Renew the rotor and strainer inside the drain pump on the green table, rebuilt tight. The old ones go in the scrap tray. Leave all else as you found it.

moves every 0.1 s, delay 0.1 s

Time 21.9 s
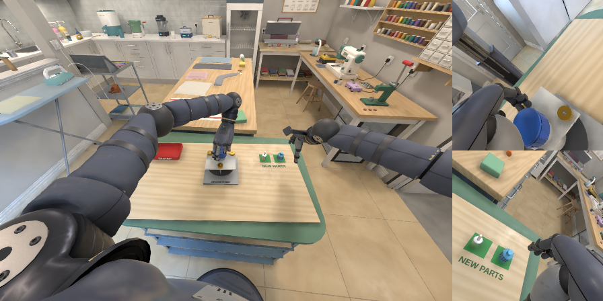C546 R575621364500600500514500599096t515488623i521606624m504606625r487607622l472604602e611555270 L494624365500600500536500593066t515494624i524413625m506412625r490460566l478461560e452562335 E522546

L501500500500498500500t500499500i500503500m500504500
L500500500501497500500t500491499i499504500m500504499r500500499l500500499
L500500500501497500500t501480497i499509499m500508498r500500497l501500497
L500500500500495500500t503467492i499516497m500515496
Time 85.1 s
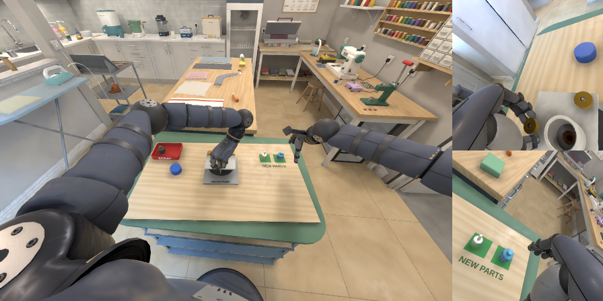C546 R575621364500600500514500599096t515488623i521606624m504606625r487607622l472604602e610554271 L494629351500600500575500567019t515471624i524436625m506437625r490460566l479461559e447560336 E522546

L499500500500468500500t502483494i499507498m499508496
L499500500500457500500t502483495i499507498m500508497r500500497l501500497e481505498
L498500500500450500500t502481494i499509498m500509497r500500497
R499499500 L498499500500447500500t503479493i498510497m500510496l500500498e466503495
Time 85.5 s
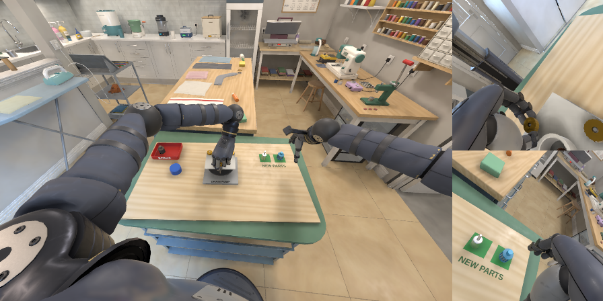C546 R575620364500600500514500599096t515488623i521606624m504606625r487607622l472604602e610554270 L494629351500600500523500597016t514468623i524437624m506438625r490460562l479460556e440562335 E522546

L498500500500446500500t504478492i498511497m500511496r500500497l500500498
L498500500500446500500m500511495l500500498
L498499499500447499500r500499497l500499498e451498485
L498500499500447499500
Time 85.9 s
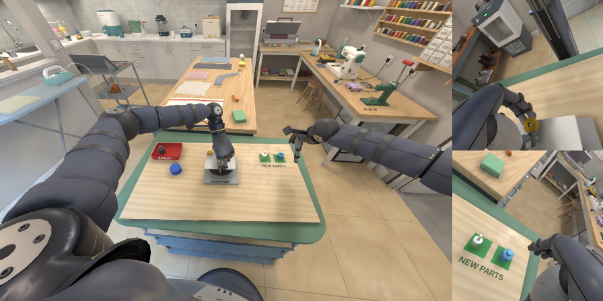C546 R575621364500600500514500599096t515488623i521606624m504606625r487607622l472604602e610554271 L494629351499600500446500584015t513468623i524437625m506438625r490460559l479460553e422563330 E522546

L498500499500446500500
L498499499501446500500r500499498l500499498e458489479
L498499499501450499500
L499500499501459499500e477486486
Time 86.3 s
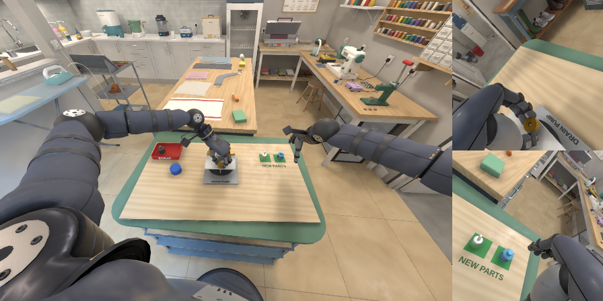C546 R575621364500600500514500599096t515488623i521606624m504606625r487607622l472604602e610554271 L493629351499600500402499520015t515468623i524437625m506438625r490459557l478459551e405559322 E522546

L499500499500466500500r500498499
L499500499500468500500
L500500498501469500500
R500500499e501500500 L500499498501471500500e493504495
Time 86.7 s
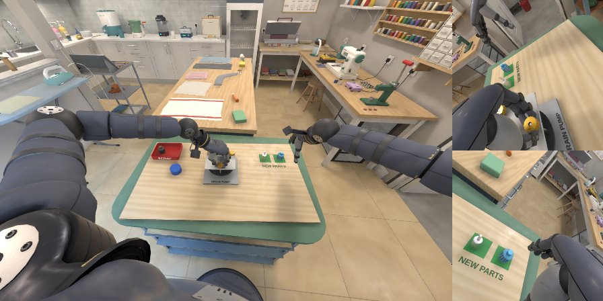C546 R575621364500600500514500599096t515488623i521606624m504606625r487607622l472604602e610554271 L493629351499600500404499471015t515468623i524437625m506438625r490457556l478459551e400555319 E522546

Re501500500 L500498499500480499500
L501496499
R500499500 L501494499
L500494499
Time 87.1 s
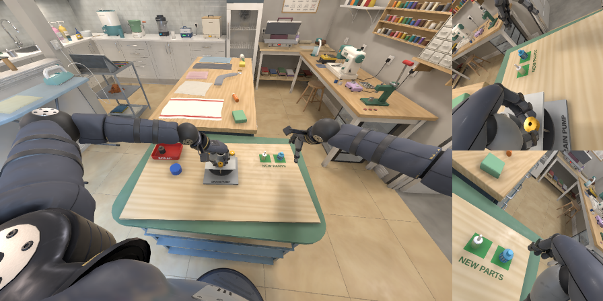C546 R575621364500600500514500599096t515488623i521606624m504606625r487607622l472604602e610554270 L493628351500600500411500454015t515468623i524437625m506439625r490457556l478459551e399556318 E522546

L500495499
hold
Li498513496m499510496
hold
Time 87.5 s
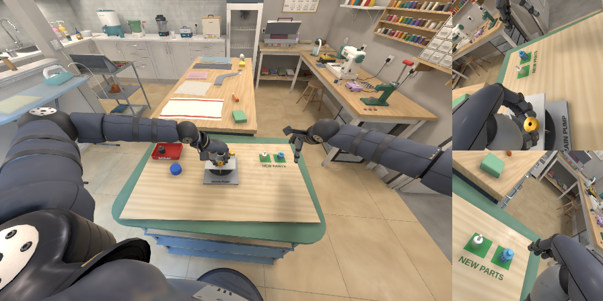C546 R575621364500600500514500599096t515488623i521606624m504606625r487607622l472604602e610554270 L493627351500600500411500454015t515468623i524437625m506439625r490457556l478459551e398555318 E522546

hold
hold
L500491500t502480493i497512495
L498483500500499500500
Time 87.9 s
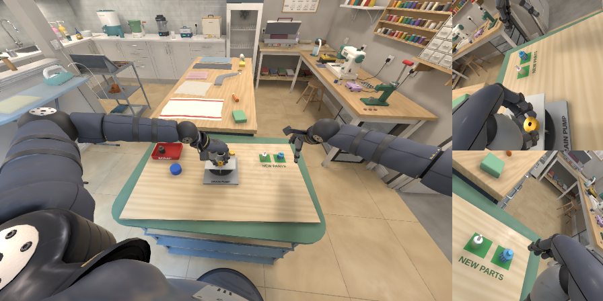C546 R575621364500600500514500599096t515488623i521606624m504606625r487607622l472604602e610554270 L493625351500600500411500455015t515468623i524437625m505439625r490457556l478459551e398555318 E522546

L489483500500496500500t502481493m500509496
L478488499500493500500
L467498499500489500500t502479492i498512496
L458508499500486500500
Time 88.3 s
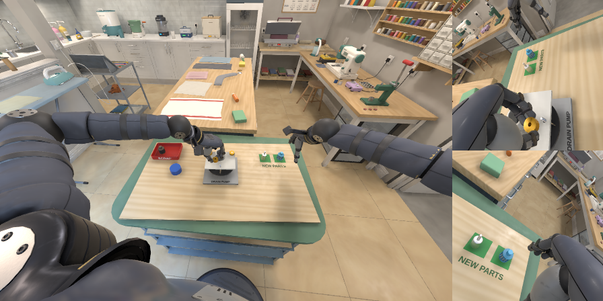C546 R575621364500600500514500599096t515488623i521606624m504606625r487607622l472604602e610554271 L484620351500600500416500445015t515468623i523437625m505439624r490457556l478459551e391554311 E522546

R499500500 L456518499500486500500
L458524500500486500500
R501500500 L463530500500487500500
L468535500500489501500
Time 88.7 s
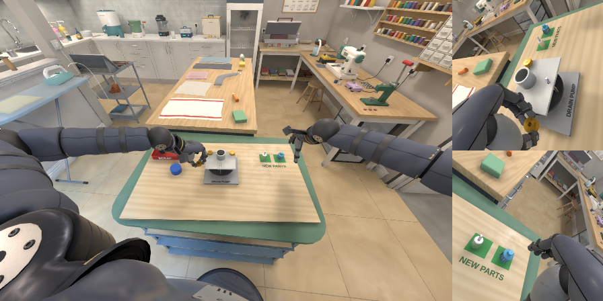C546 R575621364500600500514500599096t515488623i521606624m504606625r487607622l472604602e610554271 L466631351501600500430500429015t515468623i523437625m505439625r490457556l478459551e381557299 E522546

L473539500500491501500
L479541500500493500500
L486539499500496500500t501479493
L493534499500498500500
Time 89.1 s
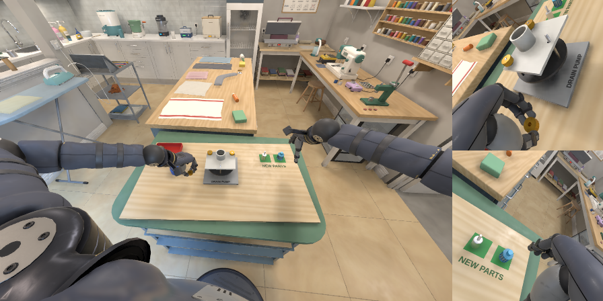C546 R575621364500600500514500599096t515488623i521606624m504606625r487607622l472604602e610554271 L457646351500600500437500422015t515468623i523437625m505439625r490457556l478459551e380559297 E522546

L498525499
L500515499
L500506500
Lt501480493
